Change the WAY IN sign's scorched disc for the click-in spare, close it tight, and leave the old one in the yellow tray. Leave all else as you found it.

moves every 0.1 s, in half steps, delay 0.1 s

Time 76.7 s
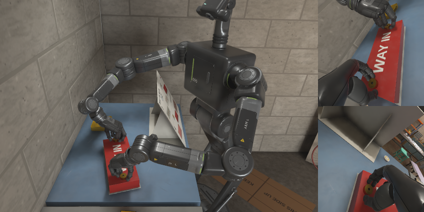C529 R449672475499600501600501496030t516525624i524570625m506569625r490541561l478541554e458603535 L467672416501600499580499440029t513475624i524432625m506431625r490458557l478459551e561627386

R503498504498606499500r500500502e495502606 L501496503503606499500i500499500m500499500r500503504l501501505
R501498503497604501500r500500502l501499503 L501498503500606500500r500501506l501501504
R501498503497606501500 L501496503500606500500
R503498504497606501500m501500500r500500501l500500502e507482588 L502498501500606500500r500499503l500500502
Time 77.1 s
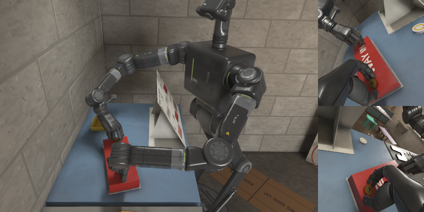C529 R449672475500600501573501432031t515524624i524570625m506569625r490541563l479539557e457603555 L466673416500600500521500402030t514476624i524431625m506430625r490460562l479460556e547622391

R504498502497578501500 L502496501500580500500r500500502
R504498500497538501500 Lr500500502l500500502
Rr500500501 L504498497498510499500l500500502
Rl501500501
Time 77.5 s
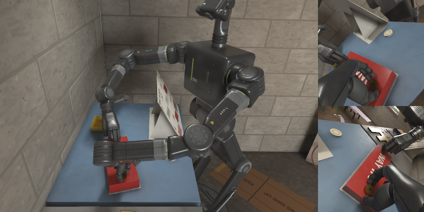C529 R449672476500600500536500407031t515524624i524570625m507569625r490541564l478539558e458600567 L466672416500600500477500403031t514476624i524431625m506430625r490460565l478461558e532616400

hold
Rt500503501i500496500m500497501r500500501 Lt501497500i500503500m500503500
R502498501500498500500t500504501i500495500m500496501 Lt501496500i500504500m500504500
R502498501500496500500t500504500i500495500m500496500 L502500501500498500500
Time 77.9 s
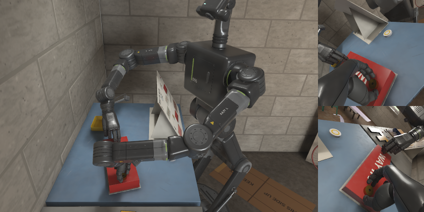C529 R449672475500600500537500407028t516525625i524568626m507568625r490541565l479539559e458600568 L466672416500600500477500403028t515475624i524432625m506432625r490460566l478460559e532616400

R502498501500494500500t499506500i500495500m500494500 L503500499500496500500t500497500i500504500m500504500
R503498499500492500500t500506498i499498499m500497499 L503500499500490500500t500502500i500504500m500504500
R503498499500484500500t500513496i499495498m499495498r500500498l500500498 L504498500500484500500m500504500
R503498499500470500500t501520493i498491497m499492496r500500497 L504498500500470500500t501495499i499501499m500501499
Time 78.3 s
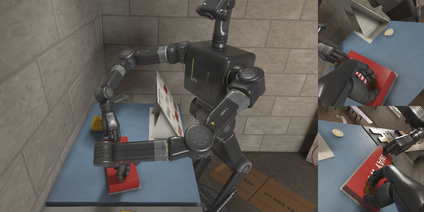C529 R449672476500600500541500409021t516528625i524564625m507564626r490541566l479539559e458601567 L466672416500600500481500402023t515474624i524436625m506436625r490460566l478460559e533616400

R503498499500440500500t501521493i499490497m499491496l501500497 L503498499499440502500t501486497i499504498m500504498r500500497l501500498
R503498499502414501500m500491496r500500497e493510425 L504498497499414502500t502478494i498508497m500507496
R504496497500402500500r500500497l501501497 L504498497502402501500m500508497r500500497l501499497
R504496497500398500500 L503498499502398501500i499509498m500509497r500500497e588526459
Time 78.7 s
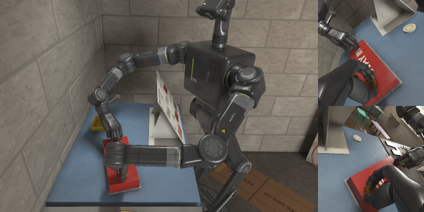C529 R449672476500600500576500434018t516530624i524563625m505563625r490541562l479539556e457603559 L466672416500600499524499403019t514471624i523437624m506437624r490460563l479460557e543621393

R503496499500398500500r500500497l500500498 L503498499502398501500l500500498
R503498499502396501500l500500498e509494391 L502498501499398502500i499510497r500500497l500500498
R503498499502398501500 L502498501500400500500m499510496r500500497l500500498
R503496499502400501500r500501498l500501498 L502498501502400501500
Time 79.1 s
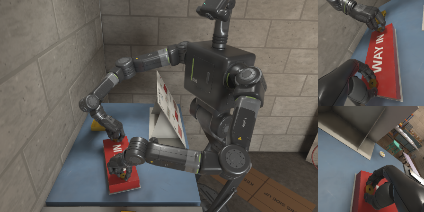C529 R449672476500600500600500497018t516530624i524563625m506563624r490540559l479540553e457604540 L466672416500600499580499440018t514470624i524438625m506437625r490460560l479460555e559625386

R503496499502400501500e518488416 L502498501502400501500r500499497l500499498
R503496499502398501500 L502498501499398502500
R503496499502398501500t499520494r500501498l500501499 L502498501499398502500
R502496501502406501500e510482460 L502498501499406502500t504482494r499499499l500499498
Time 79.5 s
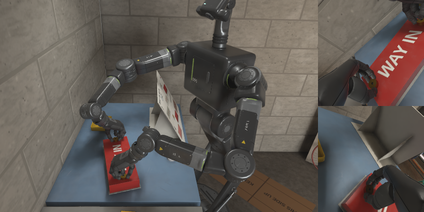C529 R449672475500600500580500560018t517530624i524563625m506563624r490541557l479541552e460602525 L467672416500600500600500503018t514470624i525438625m505438624r490459557l478459552e564629387

R502496501502438501500 L502496501500438500500
hold
L500498500498494499500
Lt503488497i498506498m501505498r500499499
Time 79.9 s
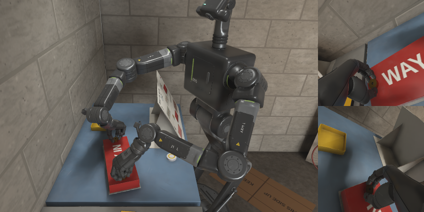C529 R449672475500600501554499584018t516531624i524563625m506563625r490542556l478541551e461599520 L467672416500600500593500538017t514470624i525438625m505438624r490458556l478458551e562635393

hold
Rt499518494r499501500 Lt503486496i498507498
Rt499509498i499496499m500496499r500501500 Lt501493498i499504499m500503499
Rt500499500i500501500m500500501r500499500 L502498501501502498500t500499500i501500500m499500500r500501500
R502498501498502499500m500501500r500499500 L502498501501504498500t500501500i500499500m499499500
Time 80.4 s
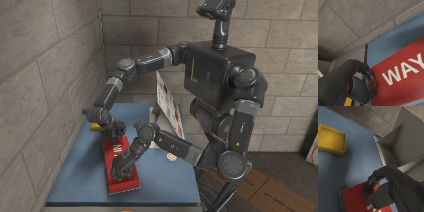C529 R449672475500600501554500584018t516530624i524563625m506563625r490543556l478541551e461599520 L467672416500600499592501538019t515471624i524437625m506438625r490457556l478458550e561635393

R502498501498506499500t500499500i500501500m500501499 L502498501500506500500t500501500i500498500m500499500
R502498501500530500500t500498500i500502500m500502499 L502498501500530500500t500502500i500498500m500498500
R504498502499568502500t500497500i500503500m500503500 L501498503500566500500t500503500i500497500m500497500
R503500504499594502500t500496500i500504500m500504500e488516534 L502498501500592500500i500497500m500496500
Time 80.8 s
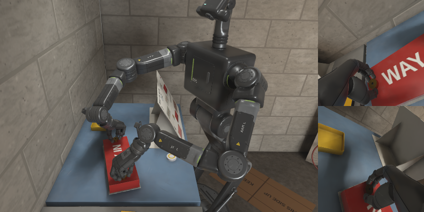C529 R449672475500600500560500580023t517528624i525566625m506565625r490542556l478541551e461600520 L467672416500600500595500530023t515473624i525435625m505436625r490458556l478458550e562634392

R501498503500602500500i500502500m500502500r500500501l500499501 L502498501500602500500r500501502l500501501
R499498502500600500500t499498500i499501500m500501500r500498503l501498503 L502496501502602501500i499498500m501497500r500499504l500501503
R500498504498600499500m500501500r500499506l501498505e481508576 L501496503502600501500r500501505l500501503
R500498504498600499500r500499504 L501496503502600501500i499498500
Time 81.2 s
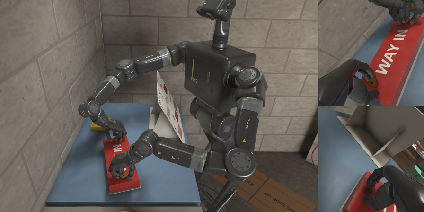C529 R449672475500600501596500528030t516525624i524569625m506569625r490541557l478540552e459603529 L467673415501600499594499467029t514476624i524432625m506432625r490459558l478459552e563626385

R500498504497602501500r500500503 L501496503502602501500r500500502l501502505
R503498504499604502500r500500502l500500502 L501496503502606501500r500500502
R503498504499604502500r500500502e498498604 L499496502500606500500r500500502l500500503
R503498504498606499500i500501500r500500502l500500502 L501498503500606500500r500500502l500500502
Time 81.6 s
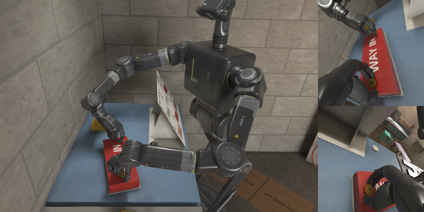C529 R449672475499600501591501460031t516524624i524569625m506570625r490540562l479539556e457604548 L467672415500600499552499414030t514476624i523430625m506431625r490459562l478461557e553622387

R501498503497608501500r500500502l500500502e506482594 L502498501500608500500r500500502
R504498502497590501500r500500502 L504498502500592500500r500500502e409456555
R504496500497552501500r500500502l500500502 L502496501500554500500r500500502l501500501
L503496499498520499500
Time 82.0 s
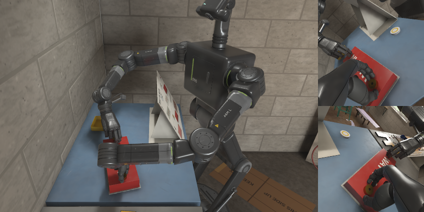C529 R449672476500600501545501410031t516524624i524570625m506570625r490540565l478539559e458601566 L466672416500600500485500401030t514476624i523430625m506431625r490459564l478461559e535616397

Lr500501501
R504498497500500500500
hold
Rt499502500i500499500m501499500 Lt501499500m500501500
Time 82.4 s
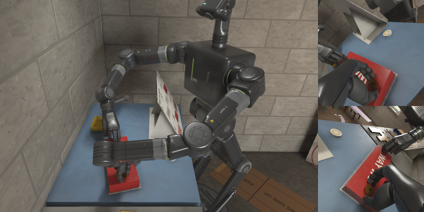C529 R449672475500600500537500407031t516524624i524570625m506570625r490540566l478539560e458600567 L467672416500600500476500403030t514476624i523430625m506431625r490460566l479461559e532614399

Rt499505500i500495500m501496500 L502498501t501496500i500505500m500504500
L502498501500498500500i500508500
R503498499499496502500t500505500i500495500m500496500 L503498499500496500500t500496500i500503500m500504500
R503498499499494502500t500499500i500495500m500496501 L503498499500492500500t500497500i500504500m500504500
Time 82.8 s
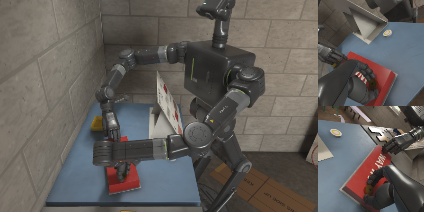C529 R449672476500600500537500407025t515527625i524566625m507567625r490540566l478539560e458600567 L466672416500600500477500403024t515473624i523434625m506434625r490460566l479461559e532614399

R503498499500488500500m500496500 L503498499500486500500t500501500i500499500m500501500
R503498499500478500500t501508498i499498499m499498499r500500499l501500499 L503498499500478500500t500495498i500503499m500501499l500500499
R500500500500452500500t501518495i499496498m499496497r500500497l501500497 L503500499499454502500t501486496i499507498m500505498r500500497l500500497
R502498501500424500500t502525492i499492497m499493496 L503500499499424502500t502480494i499510497m500508497
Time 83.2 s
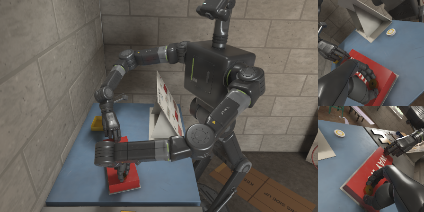C529 R449672475500600500545500411022t515526625i524563625m507563625r490540566l479539560e458601566 L466672416500600499486500401022t515472624i524435625m506436625r490460566l479461559e534615397

R504498497500404500500t501521493r500500497l501500497e493512412 L504498500502404501500r500500497e591528445
R505498496500398500500t500520494i499490497m500492497r500500497l501500497 L504498500502398501500t503481494i498510497m499507497r500500497l501499498
R504496497502396501500i498490497m500492497r500500497 L504498502502398501500t504481494l501499498
R504496497502398501500r500500497l500500498e506496392 L504498502501400503500r500500497l501499498
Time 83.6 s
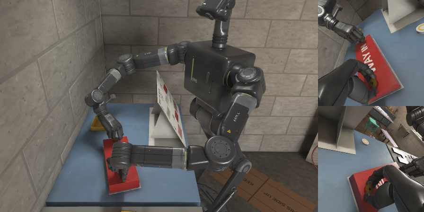C529 R449672476500600500586500450018t517530624i524563625m506563624r490540562l479539556e457604552 L466672416501600499542499409018t514470623i524437625m506437624r490460562l479460556e550620387

R504498497502396501500t499520493r500500497l500500498 L503498504501398503500r500500497l500500498e561526488
R504498497501396498500 L503498504502398501500e547550510
R503498499501396498500r500501498l500501498 L502498501502398501500r500499498l500500498
R504496500502398501500 L501498503500398500500
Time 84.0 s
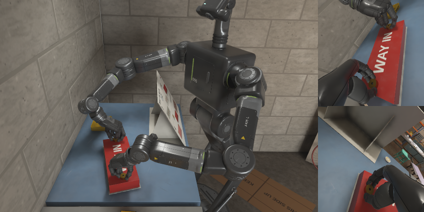C529 R449672476500600500599500516018t516530624i523563625m506563624r491540559l479539553e458603533 L467672416500600500590500456018t513470623i523436625m505438624r490460559l479460553e563625384

R504496500501396503500e515482440 L501498503498396499500
R504496500502398501500t499520493r499501499l500501499 L501498503498398499500t505482494i499511497r499499499l500499499e478550549
R503496499500428500500 L502496501497426501500
R504498500500464500500
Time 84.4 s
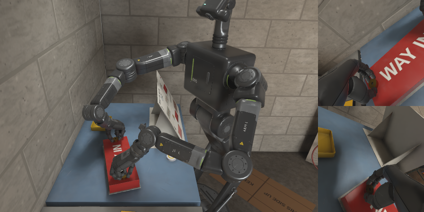C529 R449672476500600500566500575018t516530624i523563625m506563624r490541557l479540552e461600521 L467672416500600500597500523018t514470623i524436625m505438624r490459558l479459552e563633390

Rt498520493r500501499l500501499 L499498502498490499500r500499499l500499499
L499498502t503486496i498509497m501504498
Lt503487496m501504499r500499499
R502498501 Lt504485496r500499499
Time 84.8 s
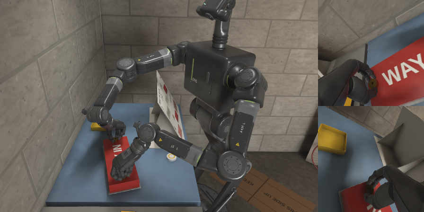C529 R449672475500600500553500585018t516530624i523563625m506564624r490542556l478542551e461599520 L467672416500600500592500538018t514470624i524437625m506438624r490458556l478458551e562636393

hold
hold
hold
R502498501
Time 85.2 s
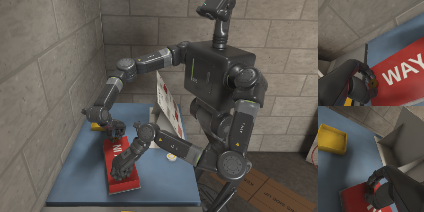C529 R448672476500600500553500585018t515530624i523563625m506564625r490542556l478542551e461599520 L467672416500600500592500538018t515470624i524437625m506438624r490457556l478458551e561636393

hold
hold
hold
R504498500t499515495i499492497m500493497r500501500 L501498503500502500500t503487497i499507498
R504496500500502500500t500506498i500497499m500497499 Lt501495499i499503499m500501499
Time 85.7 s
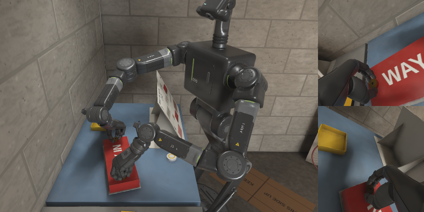C529 R448672476500600500553500584018t514531624i523563625m506564625r490542556l478542551e461599520 L467672416500600500592500538018t515470624i524437625m506438624r490457556l478458551e561636393

R504496500500504500500t500499500i500501500m500501500r500499500 L501498503500504500500t500501500i500499500m500499500
R504498500500514500500t500499500i500501500m500501500r500499500 L501498503500512500500t500501500
R504498500500546500500t500499500i499502500m500502500 L504498502500546500500t500501500i500498500m500498500
R502498501500580500500t499498500i499502500m500502500 L504500502500580500500t501502500i500498500m500497500
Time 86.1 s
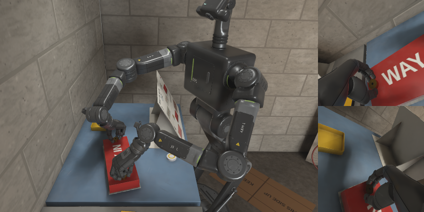C529 R449672475500600500559500581023t515528624i524565625m506566625r490542556l478542551e461600520 L466672416500600500595500532022t514473624i524435625m506437624r490457556l478458551e561636393

R501498503500598500500t499497500i499503500m500503500e490512544 L503498499500598500500t501504500i500496500m500496500
R501498503499602502500t500497500i500503500m500502500 L502498501502602501500t500503500i500497500m500497500
R500498504499600502500t500497500i500502500r500500502l500499501 L502496501502600501500m500498500r500500501e482452474
R500498504498600499500m500501500r500500504l501497503 L500496500502600501500r500502503l500501501
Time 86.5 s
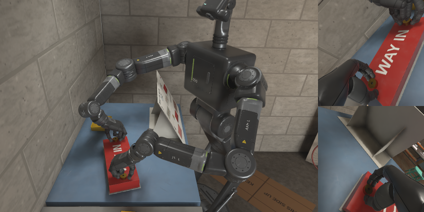C529 R449672475499600501596501529029t514525624i523569625m506569625r490542556l478542551e459602527 L467672416501600500595499468029t515476624i524431625m506432624r490457556l478458551e564628386

R500498504498598499500r500499503l501498505 L500496500500600500500
R501498503498602499500r500499506e492506603 L501496503500604500500m500499500r500503503l501502505
R501498503499604502500t501500500l500500502 L501496503500606500500m500499501r500501505l500501504
R503498504497606501500r500500504l500500503e499492606 L501496503502606501500i500499500
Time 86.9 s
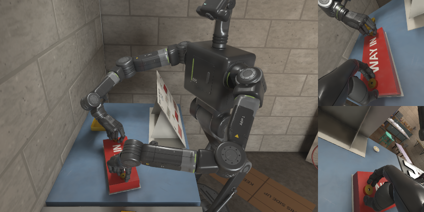C529 R449672475500600501592501462030t514524624i523569625m506569625r490540562l479539555e457604545 L467672416500600499553499415030t515476624i524431625m506431624r490460559l478460554e555622386

R503498504497608501500l500500503 L501498503500606500500l501502503
R501496503497606501500i501501500r500500502 L504498502500606500500r500500502l501501503
R504496502497576501500l500500502 L502496501500578500500t501500500r500500502l501501503e420462550
R504496500497538501500 L503496499501540498500r500500502
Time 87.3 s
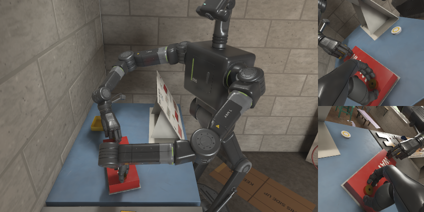C529 R449672475500600501545501411031t515524624i524570625m506569625r490540565l478539558e458602564 L466672416499600500486500401031t515476624i524430625m506431625r490460564l479461558e537617396

L504498497498510499500r500500502
Ll500500501
hold
Rt500503500i500497500m500497500 L503498499t500497500i500503500m500504500
